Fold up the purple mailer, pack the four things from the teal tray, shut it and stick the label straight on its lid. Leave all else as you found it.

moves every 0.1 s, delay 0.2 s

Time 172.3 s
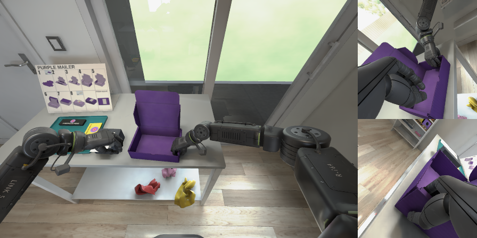C545 R498650338496600499400496503005t513530604i518547605m503548604r489546602l477547591e582581303 L444611318521597514420525446003t513468604i518453605m503452605r489453602l477450592e385601239 E500545

Rt499516494r501497499
Rt499515494i499490496
Rt499514495i499491496
Rt499509497i499494498m500498500r500498499
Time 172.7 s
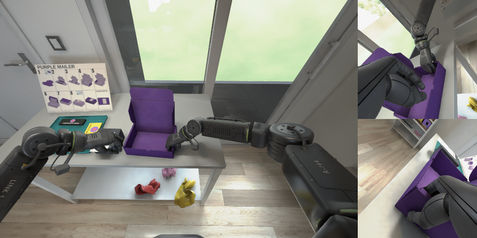C545 R493650342496600499400496502005t513530604i518547605m503547605r489546602l477547591e576581305 L444610318521597514420525446003t513468604i518453605m503452605r489453602l477450592e385601239 E500545

Rt500503499i500498499m500499500r500499500
Rt500499500i501501500m500501500r500501500l500501500
Rt500499500i501501500m500502500r500502500l500502500
Rt500499500i500502500m500503500r500503500l500503500
Rt500498500i500502500m500503500r500503500l500503500
Rt500494500i500507500m500507500r500507500l500508500
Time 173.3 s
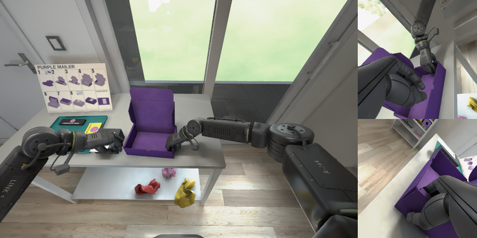C545 R493650342496600500400496502008t513528604i518549605m503548605r490547603l477548591e576581305 L444610318521597514420525446003t513468604i518453605m503452605r489453602l477450592e385601239 E500545

Rt500489500i500512500m500512500r500514500l500511501
Rt500487500i500514500m500512500l500514500
Rm500509500l500511500
Rr500505499l500507500
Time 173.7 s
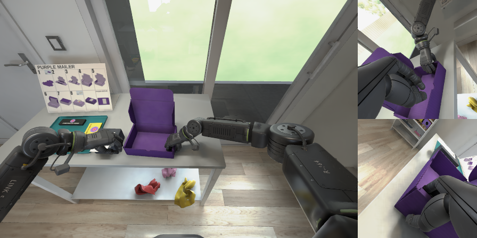C545 R493650342496600500400496502021t513523604i518556605m503556605r489555603l477556592e576581305 L444610318521597514420525446003t513468604i518453605m503452605r489453602l477450592e385601239 E500545

hold
hold
Rr500501500
hold
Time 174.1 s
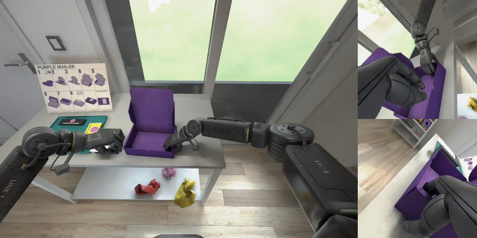C545 R493650342496600500400496502039t513513604i518565605m503565605r489565602l477567592e576581305 L444610318521597514420525446003t513468604i518453605m503452605r489453602l477450592e385601239 E500545

hold
R501495499
R501481499500502501500
R501465499500505501500
R503454498501507501500e515469503
R510453497501509501500
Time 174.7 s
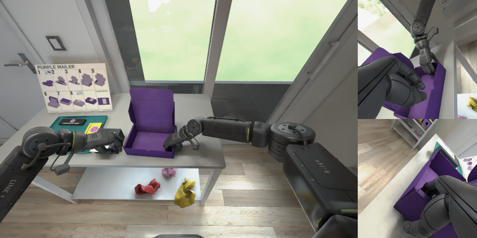C545 R493648342496600500400496503040t513513604i518565605m503565605r489566602l477567592e577580305 L444610318521597514420525446003t513468604i518453605m503452605r489453602l477450592e385601239 E500545

R528463493501510501500
R547475489500511502500
R560484487500512502500
R566488486500512503500e557488462
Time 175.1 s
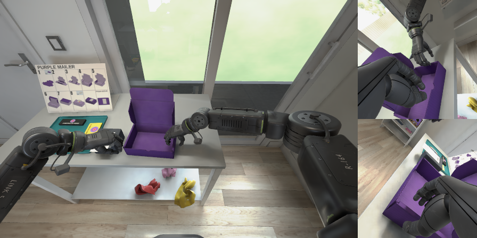C545 R497633341495600502401495513040t513513604i518566605m503565605r489566602l477567592e585569305 L444610318522597514420525446003t513468604i518453605m503452605r489453602l477450592e386601239 E500545

R567490485500512502500e553489458
R566491485500512502500e549491454
R566491485500512502500e545492450
R566491485500512502500
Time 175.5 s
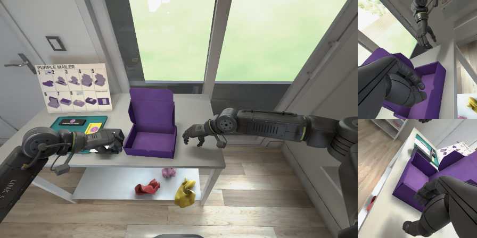C545 R518627337492600504404491528040t513513604i518566605m503565605r489566602l477567592e604564292 L444610318522597514420525446003t513468604i518453605m503452605r489453602l477450592e385601239 E500545

R566491485500512502500
R566491485500512502500
R567491485500512502500
R562492486500511501500
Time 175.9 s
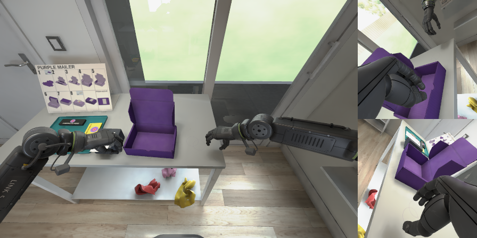C545 R541624332490599506410488542040t513513604i518566605m503565605r489566602l477567592e620562274 L444610318522597514420525446003t513468604i518453605m503452605r489453602l477450592e385601239 E500545

R542495491500507501500
R520498495500503500500
hold
R501500500
